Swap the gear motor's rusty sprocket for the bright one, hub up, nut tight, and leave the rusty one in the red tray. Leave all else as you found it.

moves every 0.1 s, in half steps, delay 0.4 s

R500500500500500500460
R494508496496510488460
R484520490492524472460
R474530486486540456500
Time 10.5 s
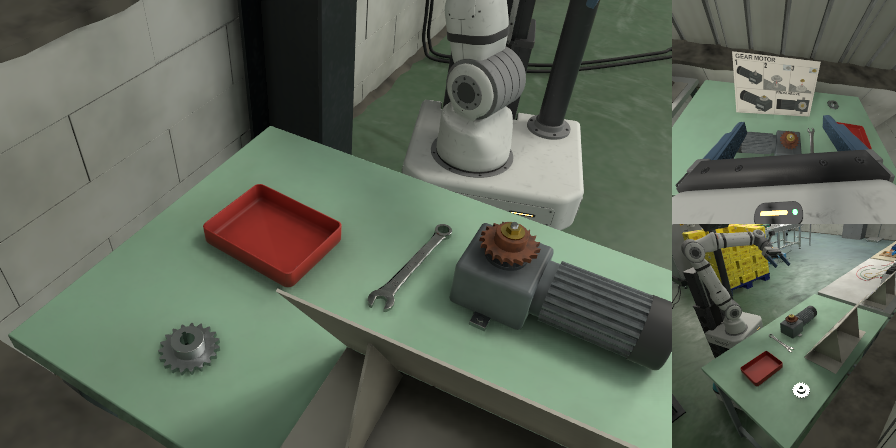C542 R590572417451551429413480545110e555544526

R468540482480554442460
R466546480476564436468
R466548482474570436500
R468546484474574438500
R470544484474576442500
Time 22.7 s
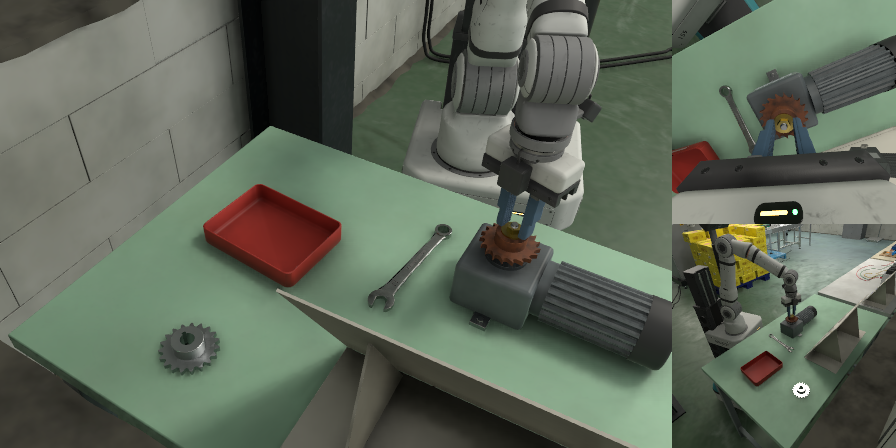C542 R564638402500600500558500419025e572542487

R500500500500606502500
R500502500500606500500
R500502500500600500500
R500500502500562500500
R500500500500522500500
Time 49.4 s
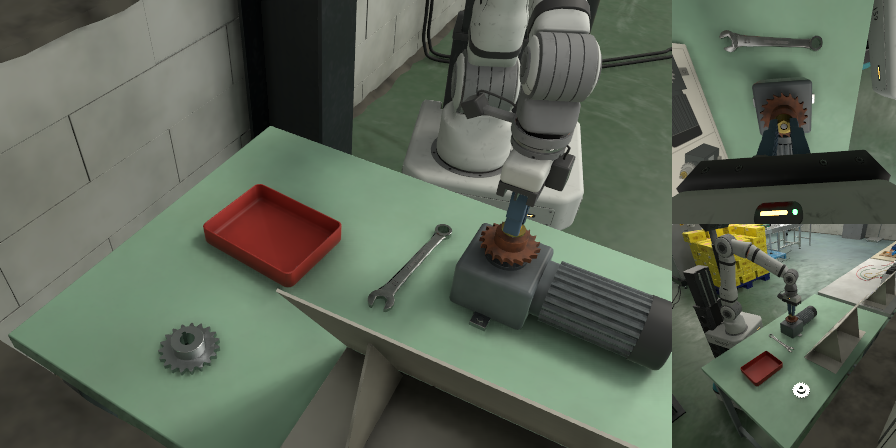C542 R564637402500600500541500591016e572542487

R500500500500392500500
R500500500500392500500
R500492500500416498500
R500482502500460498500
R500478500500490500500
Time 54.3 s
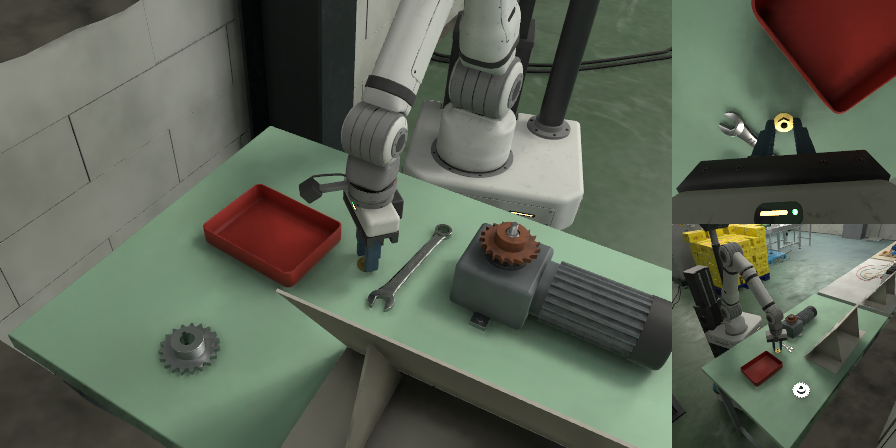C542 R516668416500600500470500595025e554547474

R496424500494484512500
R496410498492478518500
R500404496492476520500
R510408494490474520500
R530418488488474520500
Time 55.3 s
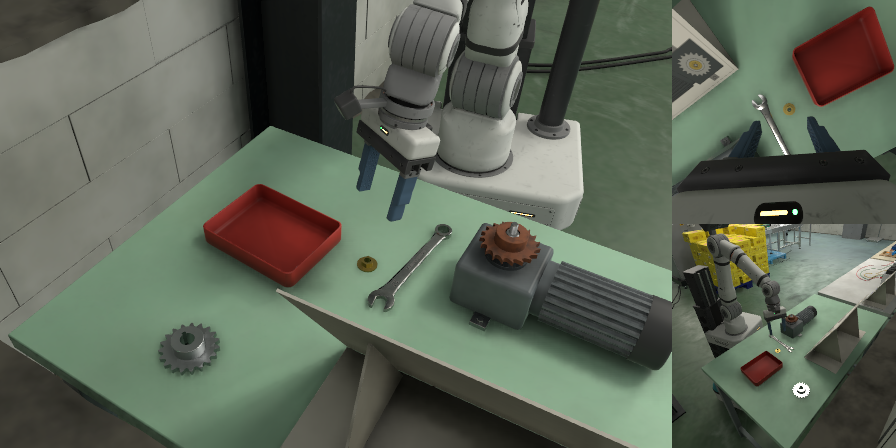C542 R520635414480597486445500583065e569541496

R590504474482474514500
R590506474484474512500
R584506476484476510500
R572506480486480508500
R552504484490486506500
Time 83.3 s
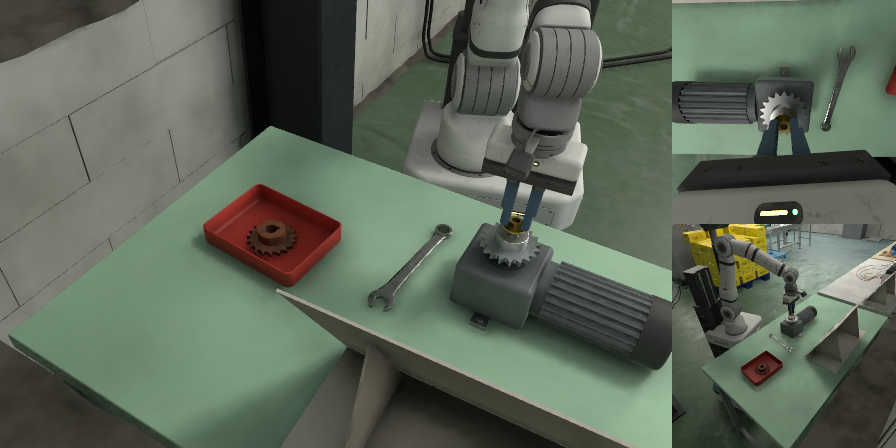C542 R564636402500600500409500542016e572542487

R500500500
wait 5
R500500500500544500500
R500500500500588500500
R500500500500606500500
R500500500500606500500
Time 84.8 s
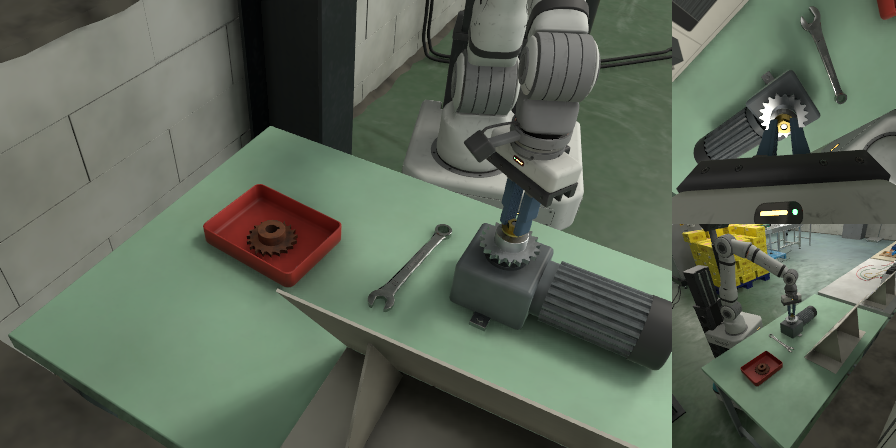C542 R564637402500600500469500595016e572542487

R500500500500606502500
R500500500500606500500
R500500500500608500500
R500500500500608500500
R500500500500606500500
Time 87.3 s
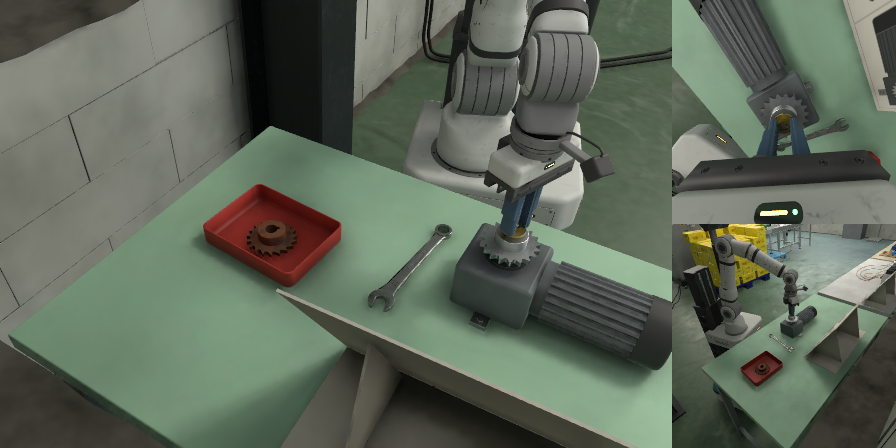C542 R564637402500600500419500442016e572542487

R500500500500492500500
R500500500500456500500
R500498502500416500500
R500498500500396500500
R500498500500394500500
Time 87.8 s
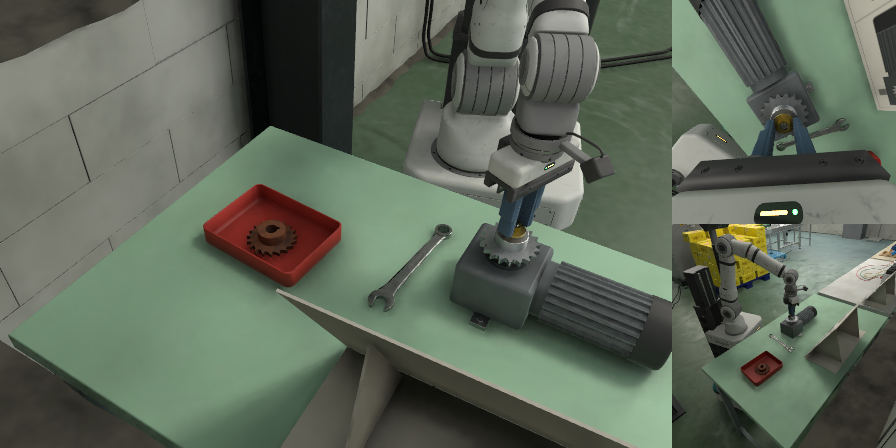C542 R564637402500600500419500441025e572542487

R500498500500394498500
R500500500500392498500
R498500500500392500500
R500500500500394500500
R500500500500394500500
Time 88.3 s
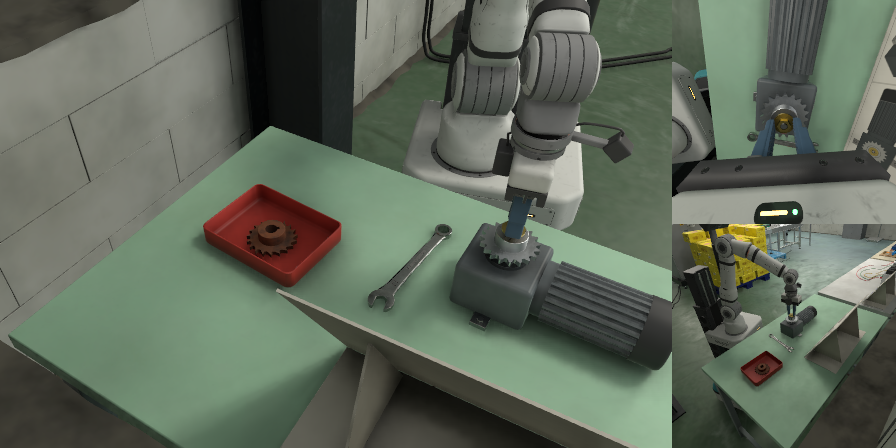C542 R564637402500600500478500402025e572542487

R500500500500394500500
R500500500500394500500
R500498500500392498500
R500498500500392498500
R500500500500394500500
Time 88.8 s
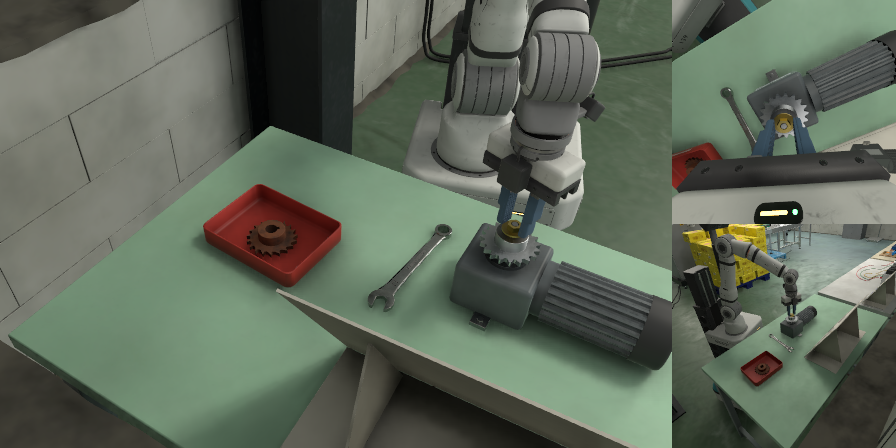C542 R564637402500600500571500429025e572542487

R500500500500394500500
R500500500500394500500
R500500500500394500500
R500500502500392500500
R500500500500392498500
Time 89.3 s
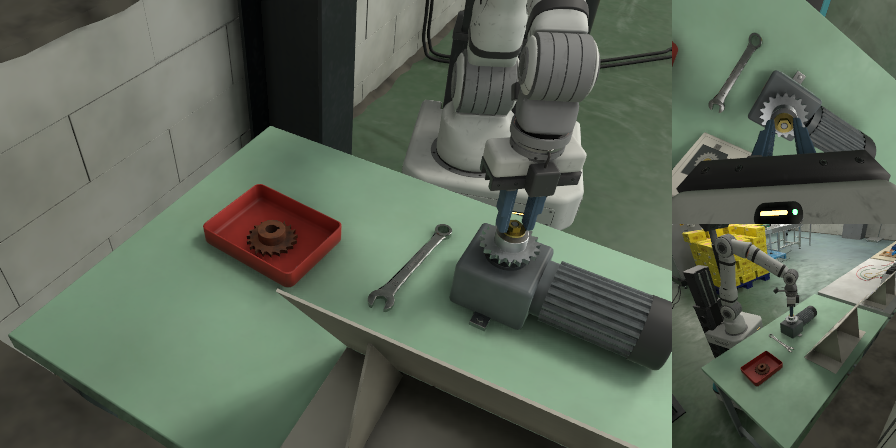C542 R564637402500600500598500522025e572542487

R500500500498394498500
R500500500498394500500
R500498502500394500500
R500500500500394500500
R500502500500394500500
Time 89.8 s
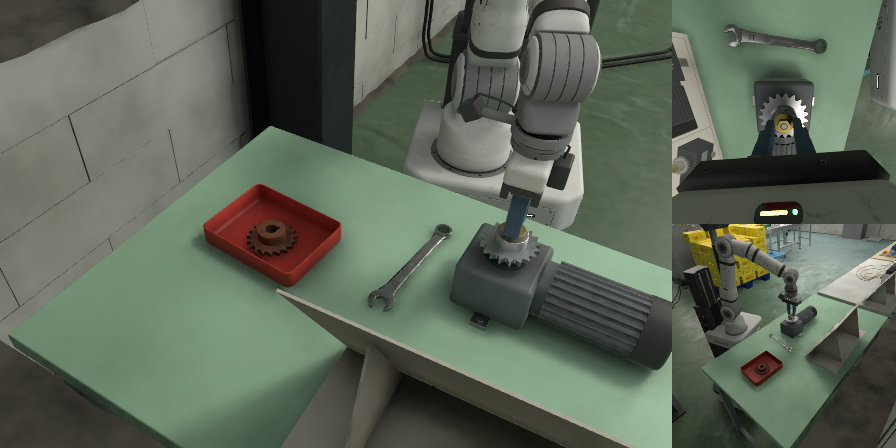C542 R564637402500600500523500597025e572542487

R500502500500392500500
R500500500500400500500
R500500500500438498500
R500500500500478498500
hold
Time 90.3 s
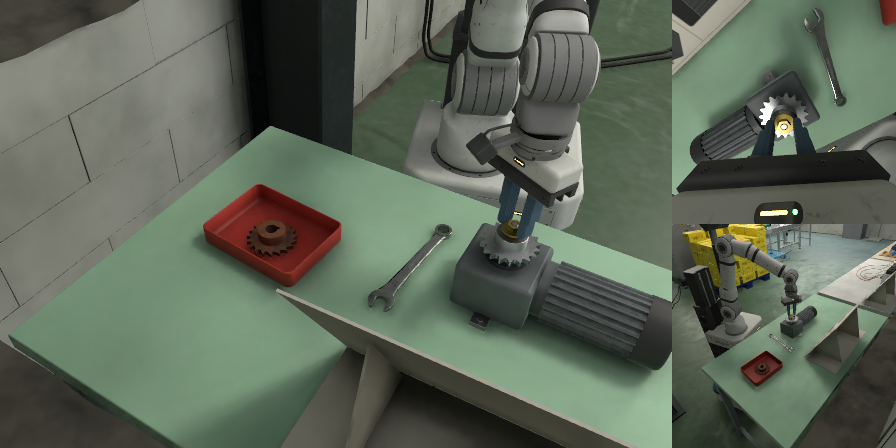C542 R564637402500600500431500572025e572542487

hold
R500498502500500500487
hold
R500500500
hold
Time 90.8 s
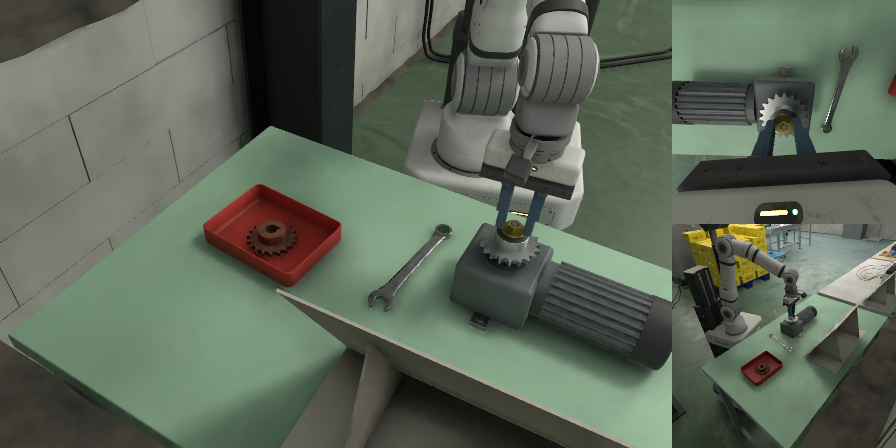C542 R564637402500600500409500541025e572542487

R500500500500508500500
R500500500500546502494
R500500500500586502500
R500500500500602500500
R500500500500606500500
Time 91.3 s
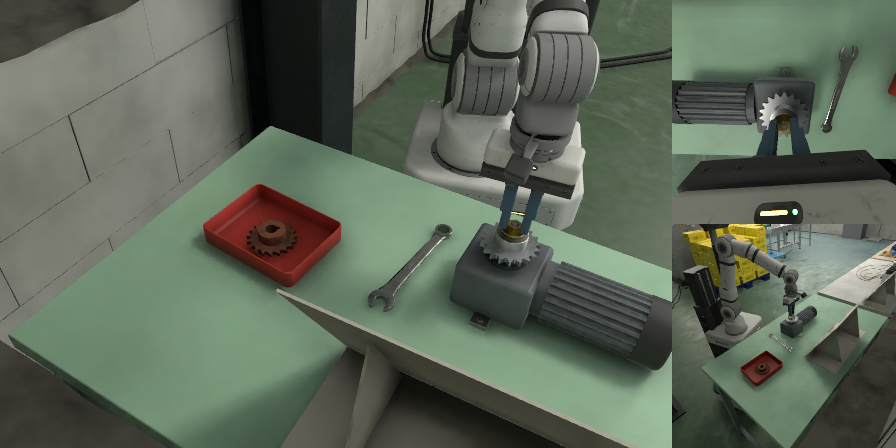C542 R564637402500600500409500541016e572542487

R500500500500608502500
R500500500500606502500
R500500500500606500500
R500500500500608500500
R500500500502608500500
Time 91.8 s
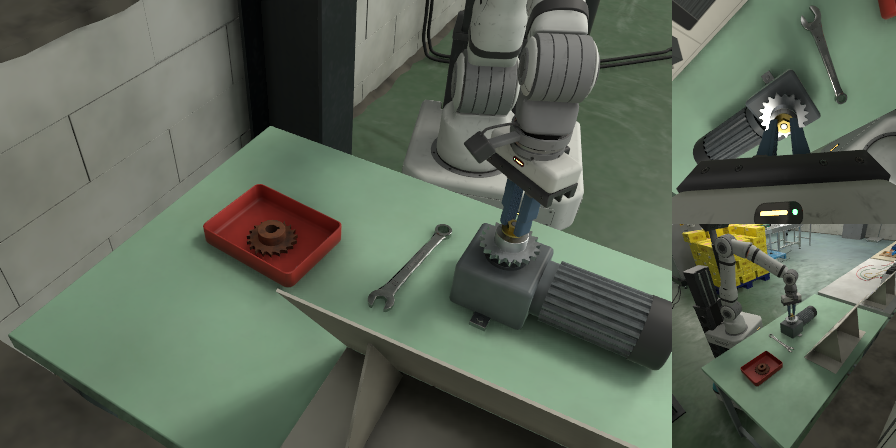C542 R564637402500600500459500591016e572542487

R500500500502606500500
R500500500500606500500
R500500500500606500500
R500500500500608500500
R500500500500608500500
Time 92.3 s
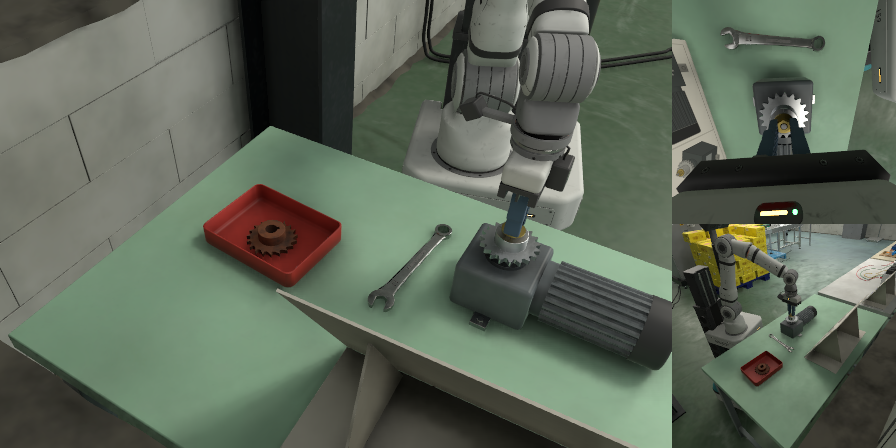C542 R564637402500600500556500583016e572542487

R500500500502606500500
R500500500502606500500
R500500500500608502500
R500500500500608502500
R500500500500606500500
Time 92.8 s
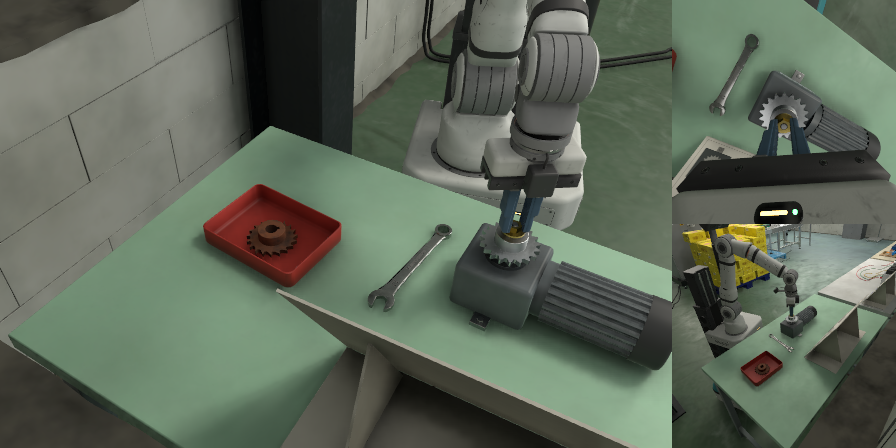C542 R564637402500600500600500497016e572542487

R500500500500606500500
R500500500500606500500
R500500500500608500500
R500500500500608500500
R500500500500606500500
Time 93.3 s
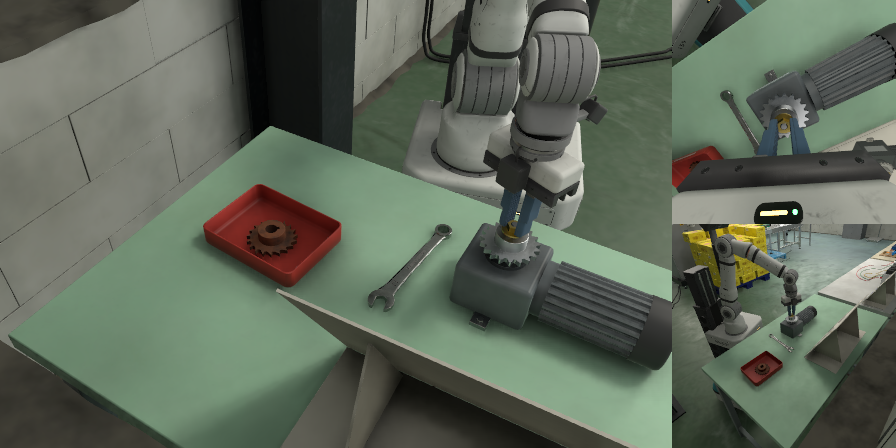C542 R564637402500600500551500414016e572542487

R500500500500606500500
R500500500500600500500
R500500500500562500500
R500500500500522500500
hold
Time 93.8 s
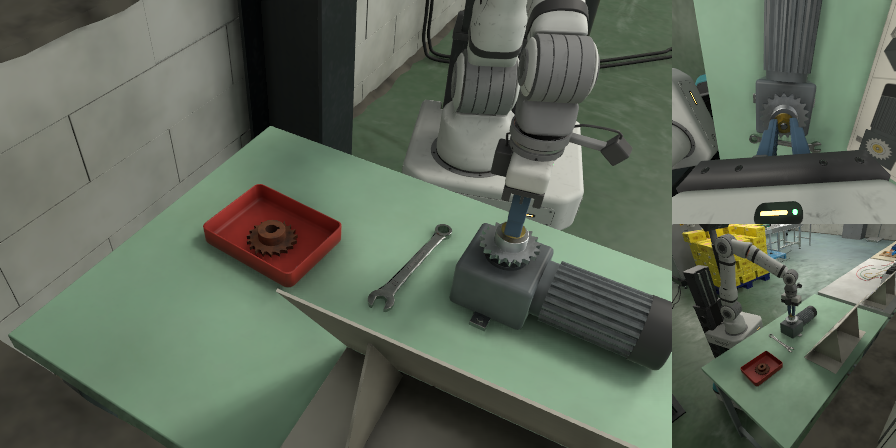C542 R564637402500600500446500416016e572542487

hold
R500500500502500500510
R500500500502500500509
R500500500500500500500
hold
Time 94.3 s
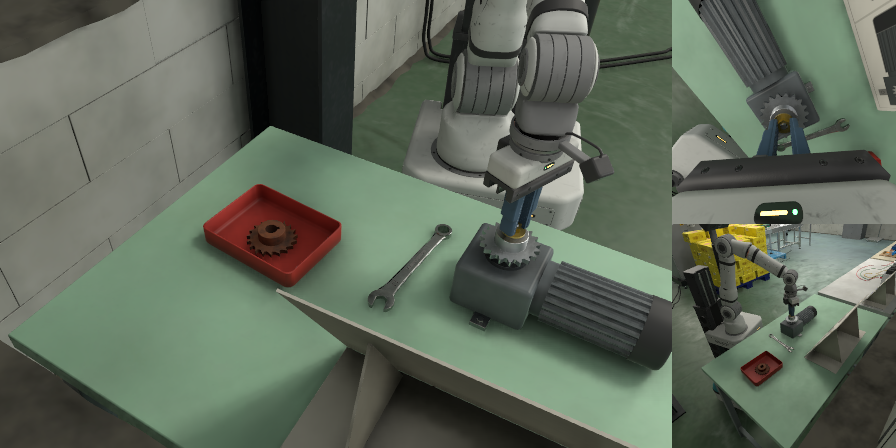C542 R564637402500600500419500442016e572542487

R500500500500492500500
R500500500500456500500
R500498500500416500500
R500498500500396500500
R500498500500394500500
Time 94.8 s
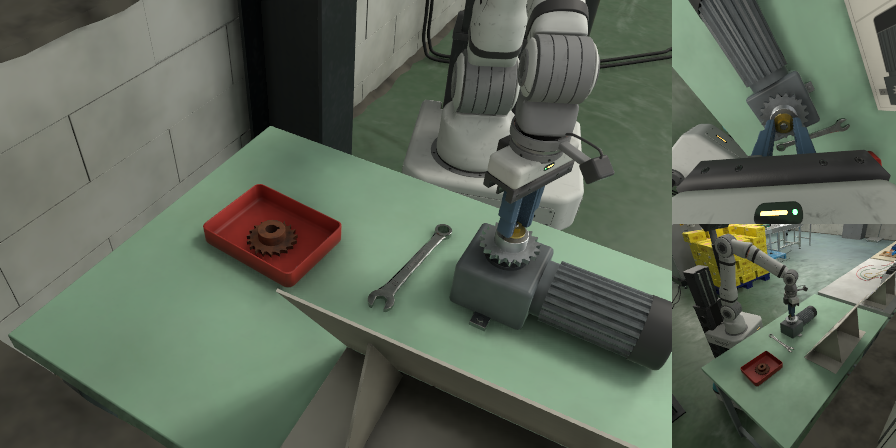C542 R564637402500600500419500441025e572542487

R500500500500394498500
R500500500500392498500
R500500500500392500500
R500500500500394500500
R500498502500394500500
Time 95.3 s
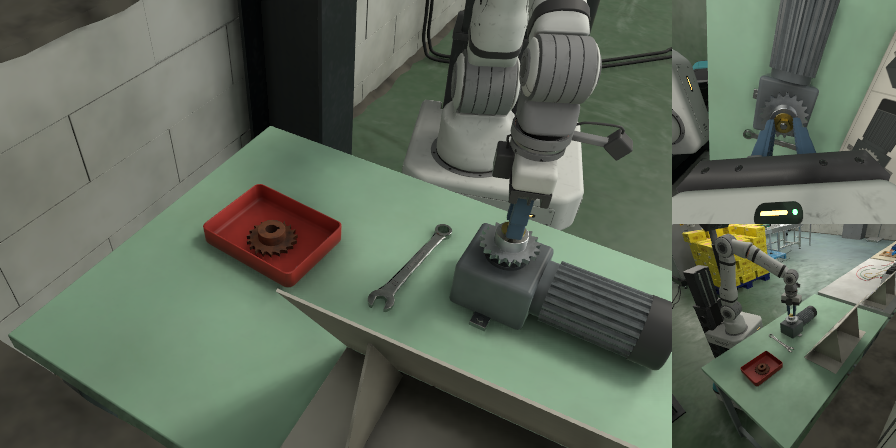C542 R564637402500600500488500401025e572542487

R500498500500394498500
R500500500500394498500
R500500500500392500500
R500500500500392500500
R500500500500394500500
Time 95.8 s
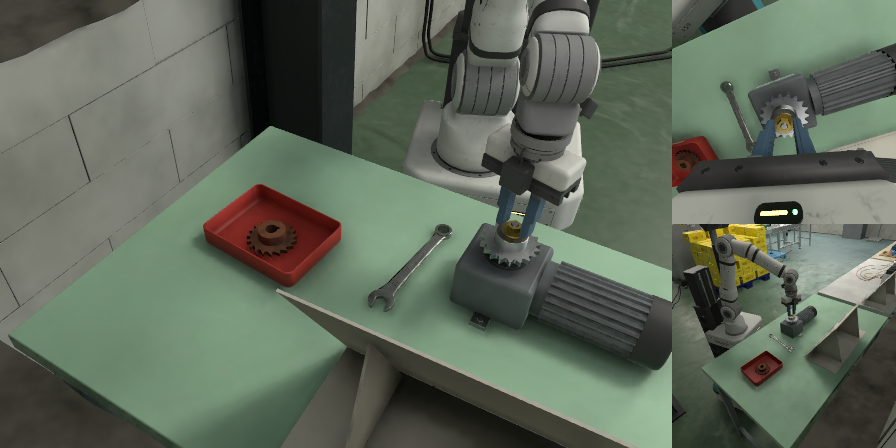C542 R564637402500600500578500437025e572542487

R498500500500394500500
R500500500500394500500
R500500500500394498500
R500500500500392498500
R500500500498392500500
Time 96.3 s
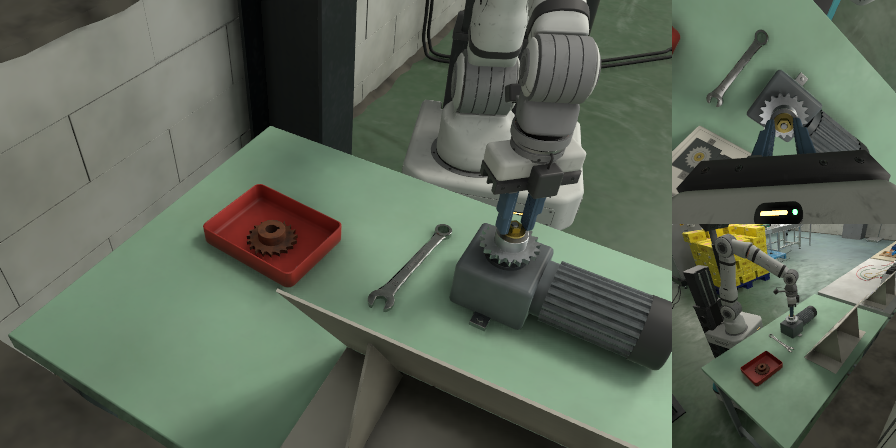C542 R564637402500600500595500532025e572542487

R500498502498394500500
R500498502500394500500
R500500500500394500500
R500502500500394500500
R500502500500392500500
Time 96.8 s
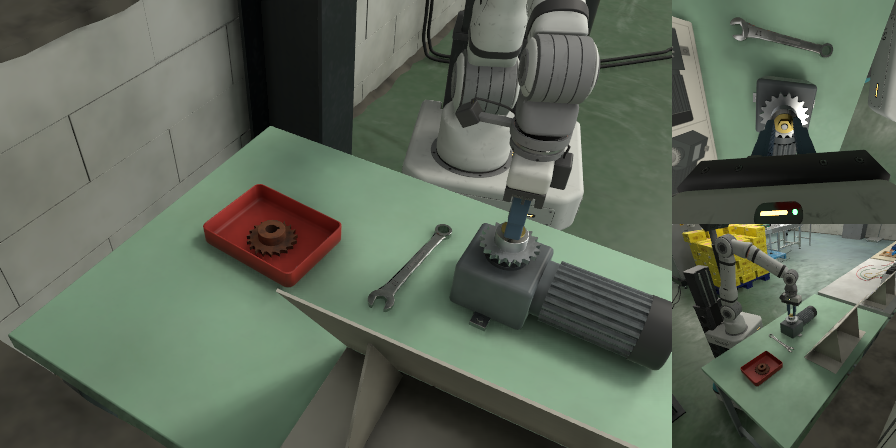C542 R564637402500600500514500599025e572542487

R500500500500392500500
R500500500500400498500
R500500500500438498500
hold
hold
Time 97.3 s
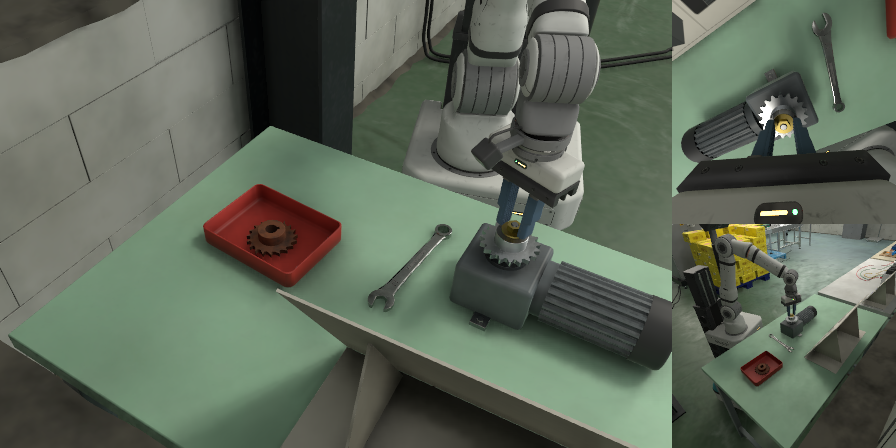C542 R564637402500600500430500572025e572542487

hold
R500500500500500500487
hold
hold
hold
hold
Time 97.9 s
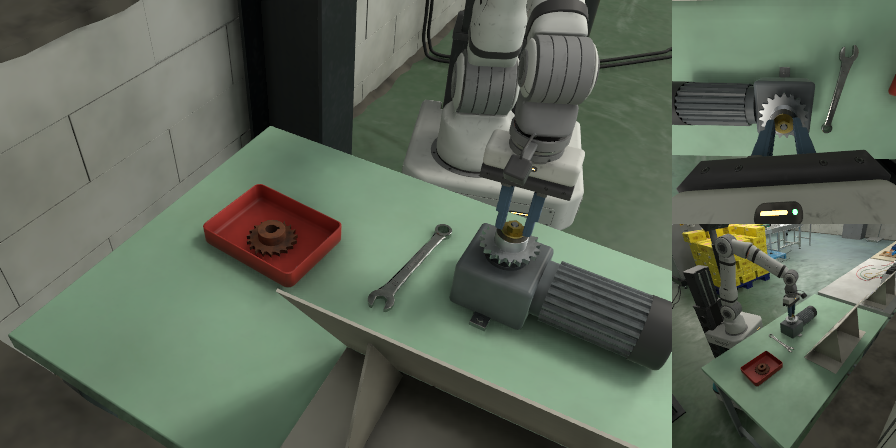C542 R564637402500600500409500541025e572542487

hold
R500500500500524500494
R500500500500566502500
R500500500500596502500
R500500500500606500500
R500500500500608500500
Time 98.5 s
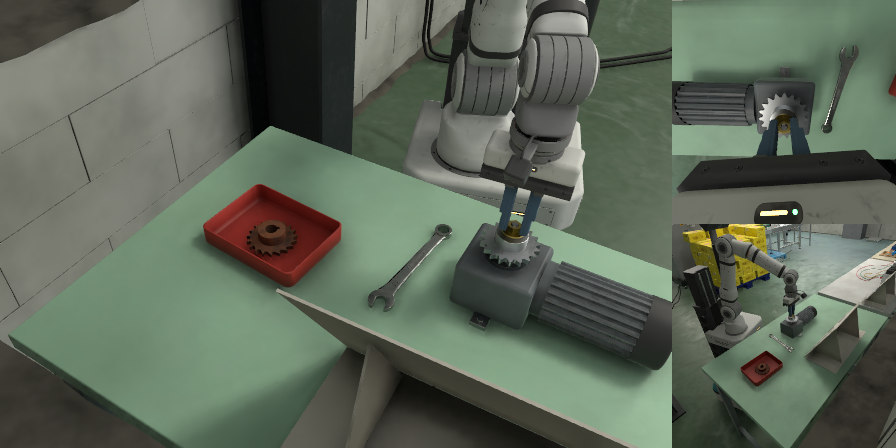C542 R564637402500600500410500543016e572542487

R500500500500608500500
R500500500500606500500
R500500500502606500500
R500500500502606500500
R500500500500608502500
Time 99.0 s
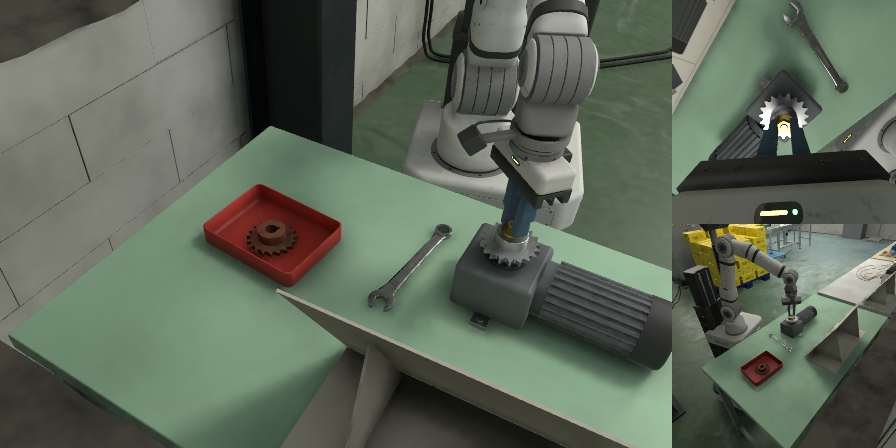C542 R564638402500600500489500599016e572542487

R500500500500608502500
R500500500502606500500
R500500500500606500500
R500500500500608500500
R500500500500608500500
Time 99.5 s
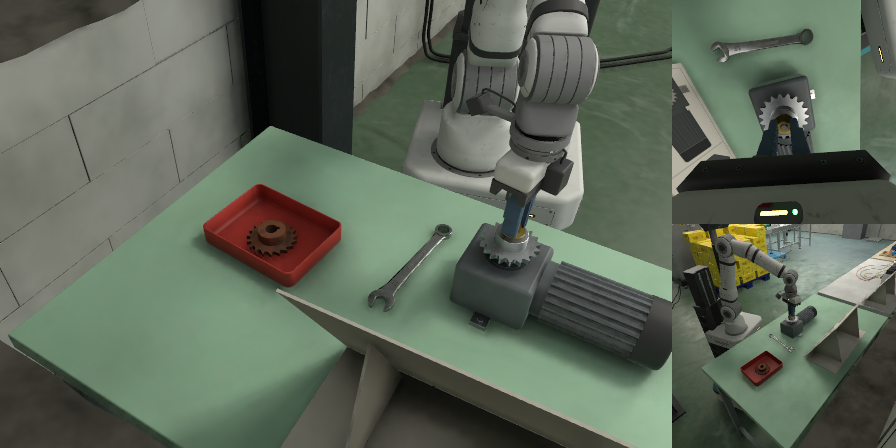C542 R564638402500600500571500570016e572542487

R500500500500606500500
R500500500500606500500
R500500500502606500500
R500500500502606500500
R500500500500608500500
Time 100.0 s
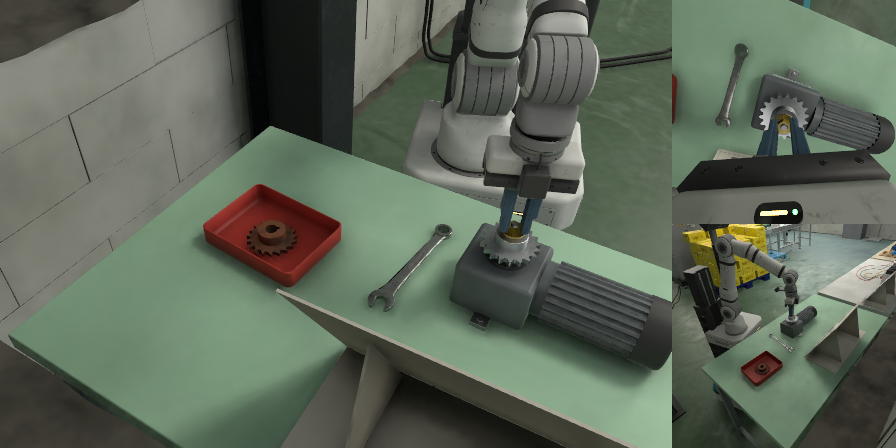C542 R564638402500600500597500477016e572542487

R500500500500608502500
R500500500500606502500
R500500500500606500500
R500500500500608500500
R500500500500608500500
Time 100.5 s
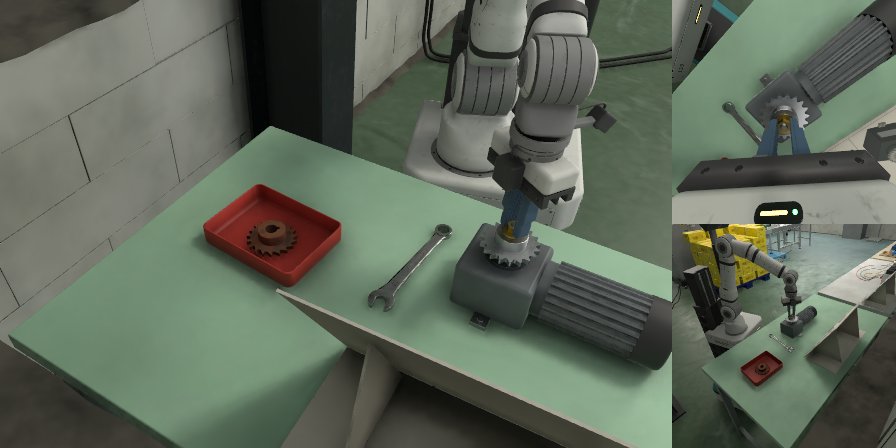C542 R564638402500600500523500403016e572542487

R500500500500606500500
R500500500500582500500
R500500500500540500500
hold
hold
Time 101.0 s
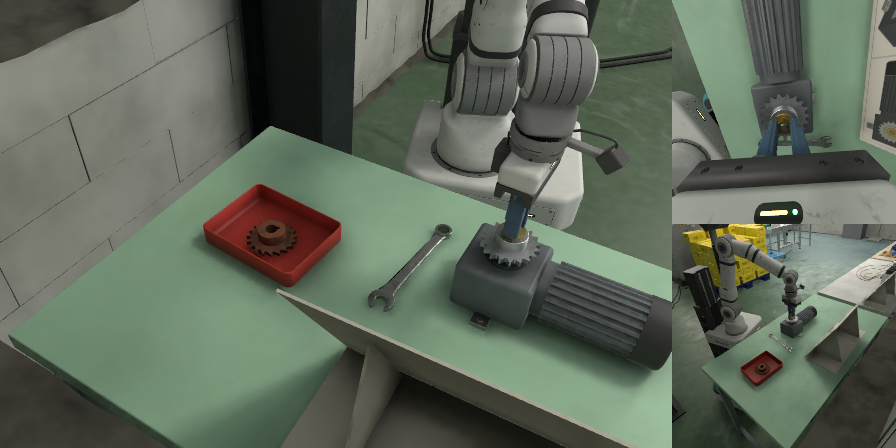C542 R564638402500600500430500428016e572542487

R500500500500500500510
R500500500500500500509
hold
hold
R500498502500492500500
R500498502500456500500
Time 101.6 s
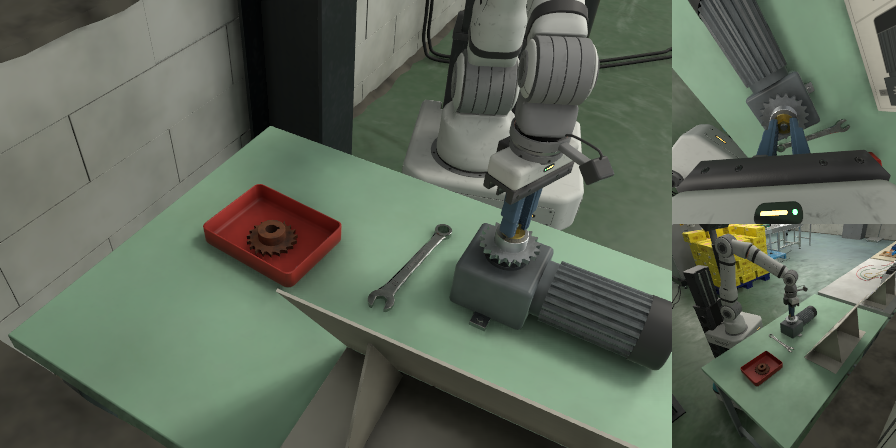C542 R564638402500600500419500442019e572542487

R500498500500416500500
R500498498500396500500
R500498500500394500500
R500500502500394500500
R500500500500394500500
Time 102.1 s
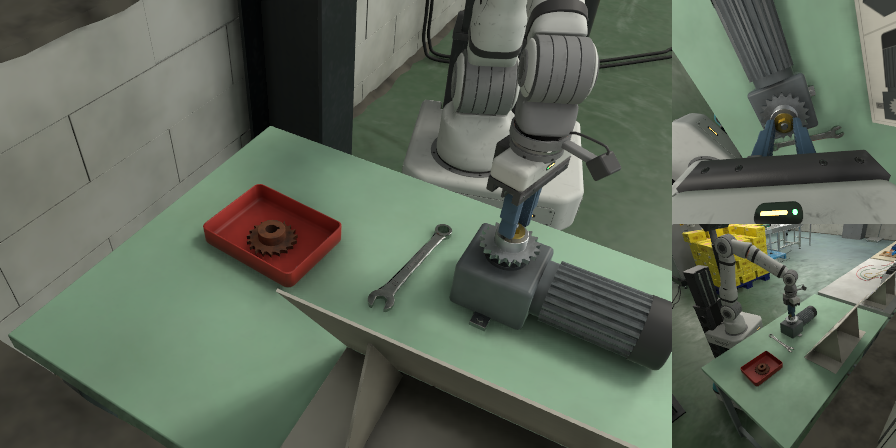C542 R564638402500600500434500425025e572542487

R500500500500392500500
R500500500500392500500
R500500500500394500500
R500500500500394500500
R500500500500394498500
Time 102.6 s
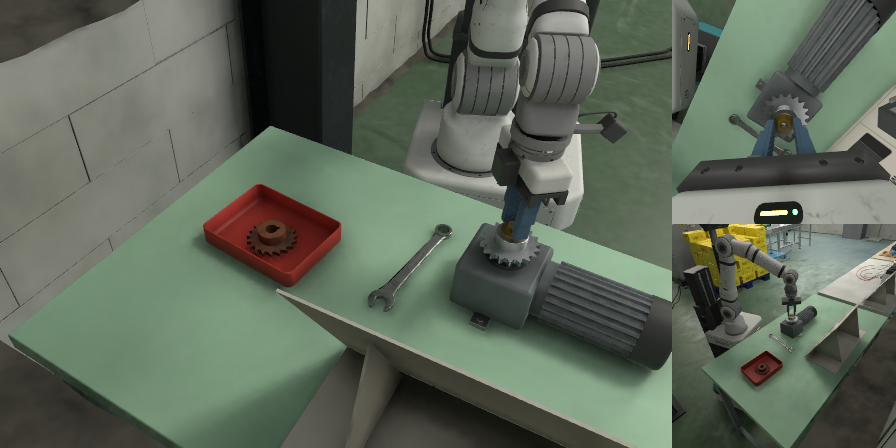C542 R564638402500600500538500407025e572542487

R500498500500394498500
R498498500500394500500
R500500500500392500500
R500500500500392500500
R500500500500394500500
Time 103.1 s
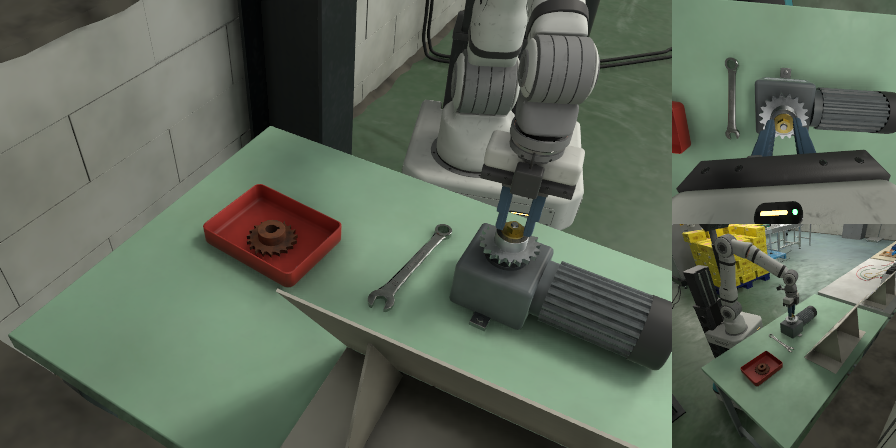C542 R564637402501600500598499482025e572542487

R500500502500394500500
R500500502500394500500
R500500500500392500500
R500500500500392500500
R500500500500394498500
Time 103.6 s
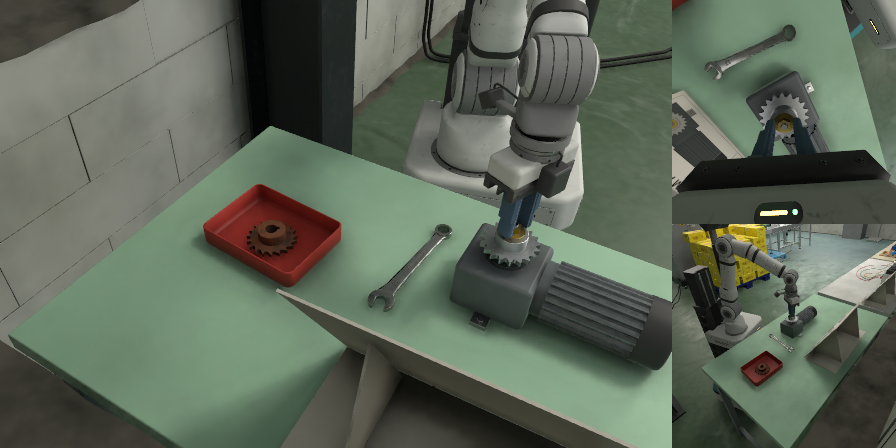C542 R564637402500600500568500574025e572542487

R500498500500394498500
R500500500498394500500
R500502500498394500500
R500500500500394500500
R500500500500400500500
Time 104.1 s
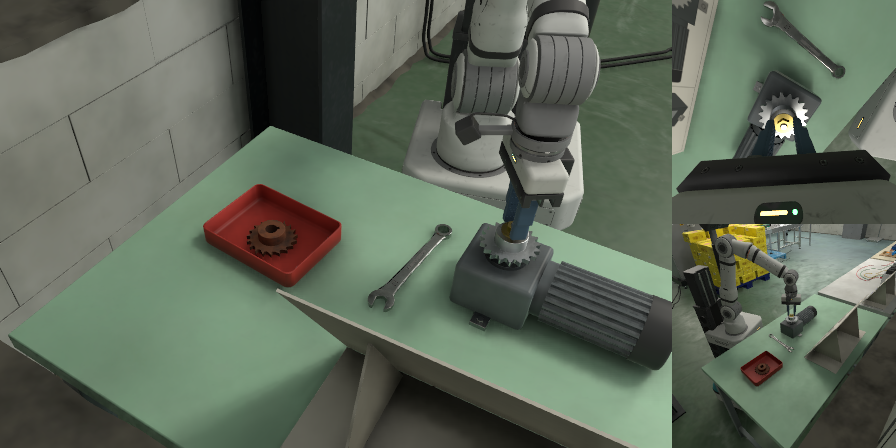C542 R564638402500600501484499599025e572542487

R500500500500438500500
R500500500500478498500
hold
R500500500500500500500
R500500502500500500487
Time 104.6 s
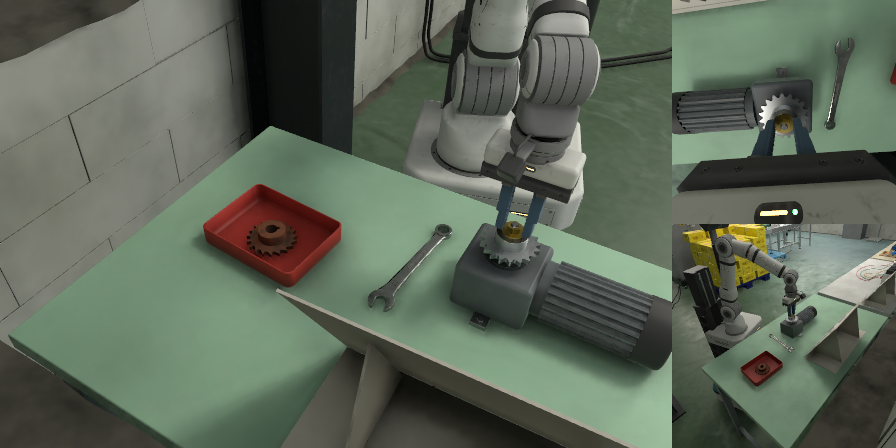C542 R564638402500600500411500545025e572542487

hold
hold
hold
hold
hold
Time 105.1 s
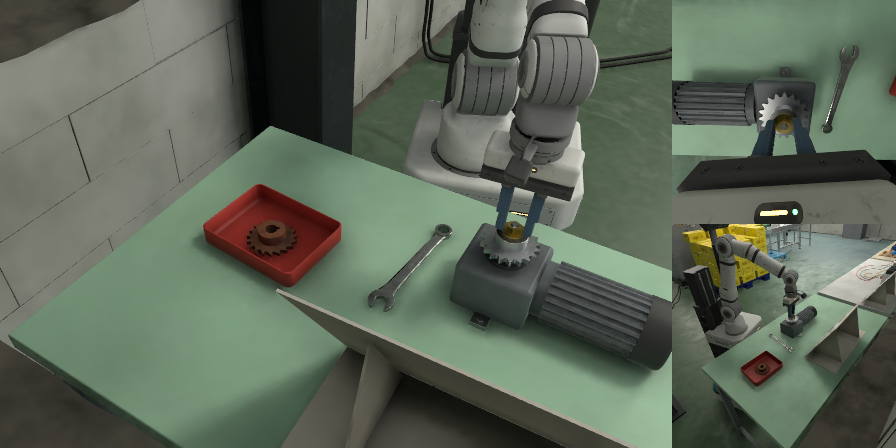C542 R564638402500600500409500541019e572542487

R500498500500508502494
R500498500500546502500
R500500500500584500500
R500500500500602500500
R498500500500606502500
R498500500500608502500
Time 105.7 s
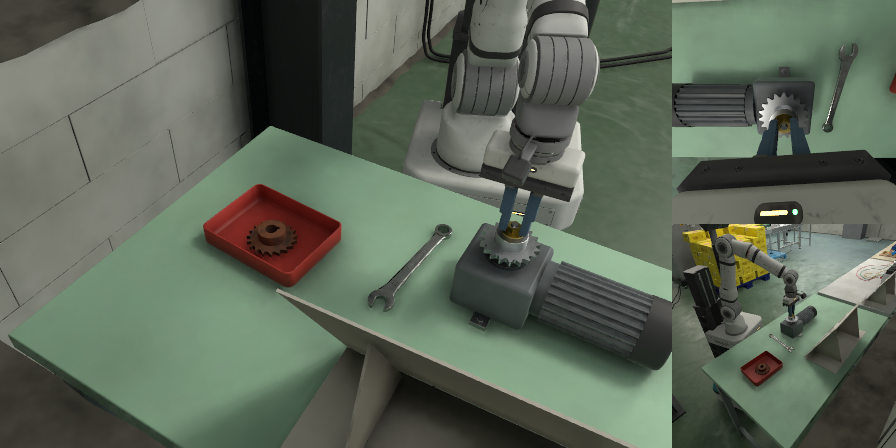C542 R564638402500600500416500554016e572542487

R498500500500608500500
R498500500502606500500
R498500500502606500500
R498500500502608502500
R498500500502608502500
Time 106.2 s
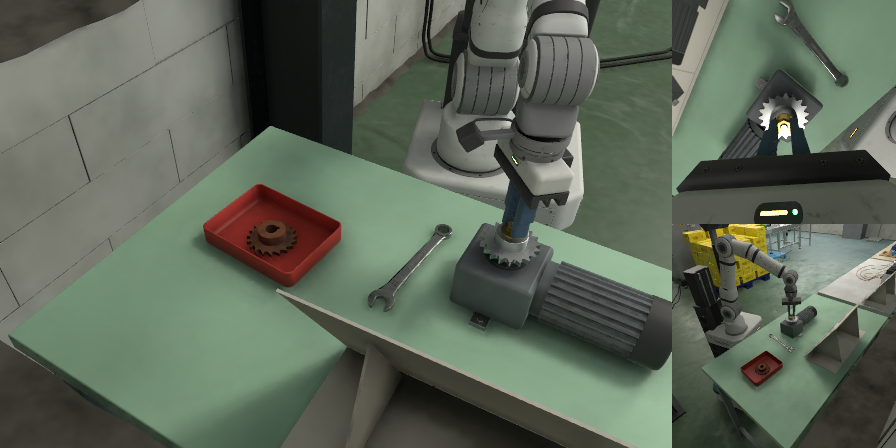C542 R564638402500600500489500599016e572542487

R498500500500606500500
R498500500500606500500
R500500502500606500500
R500500502502608502500
R500500502502608500500
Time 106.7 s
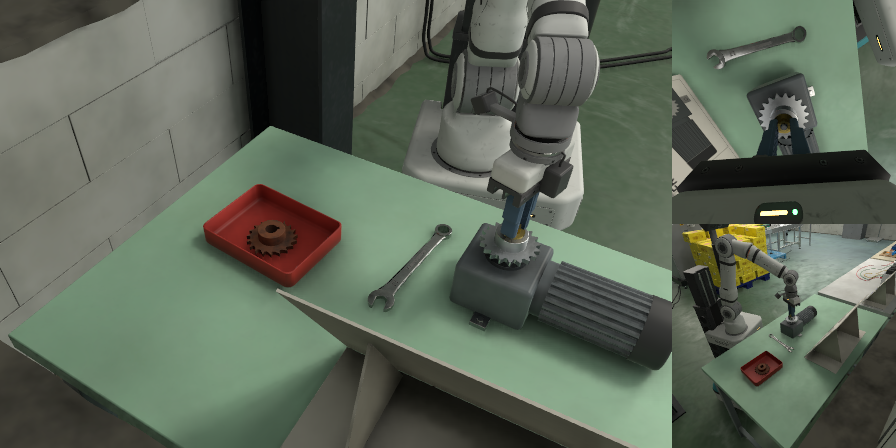C542 R564638402500600500584500555016e572542487

R500500502500606500500
R500500502500606500500
R500500502500606500500
R500500502500608500500
R500500500502608500500
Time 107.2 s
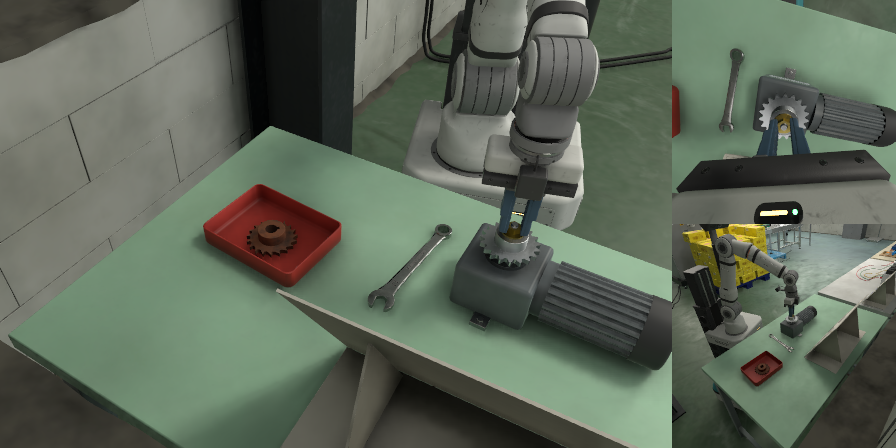C542 R564638402500600500595500468016e572542487

R500500500502606500500
R500500500500606500500
R500500500500608502500
R500500500500608502500
R500500500500606500500
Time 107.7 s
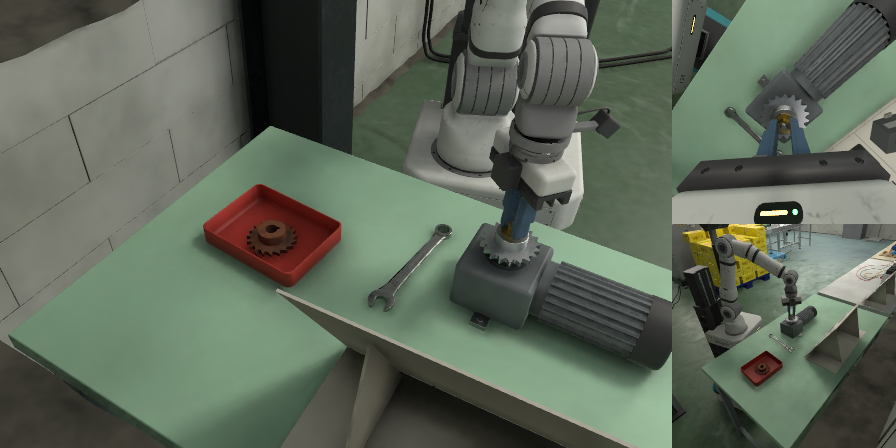C542 R564638402500600500514500401016e572542487

R500500500500598500500
R500500500500562500500
R500498500500522500500
R500498500500504500500
hold
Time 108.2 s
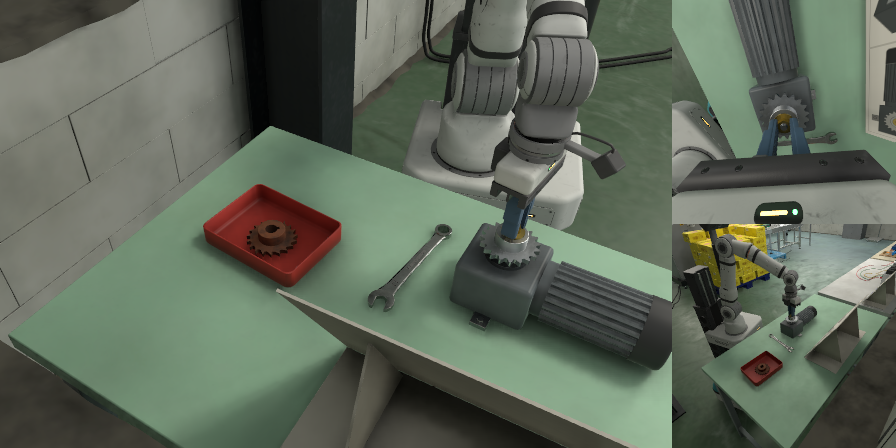C542 R564638402500600500425500434016e572542487

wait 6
R500496500500500500510
R500496500500500500509
hold
hold
R500500500500476500500
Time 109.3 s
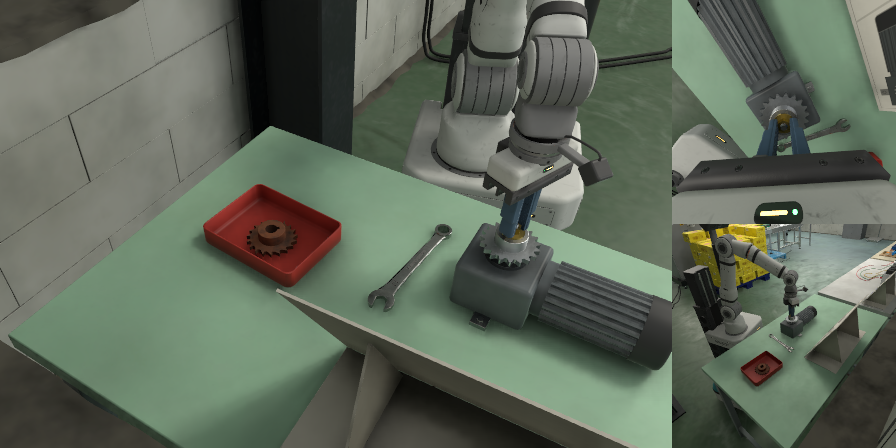C542 R564638402500600500419500442016e572542487

R500500500500432500500
R500498500500404500500
R500498500500396500500
R500500500500394500500
R500500502500392500500
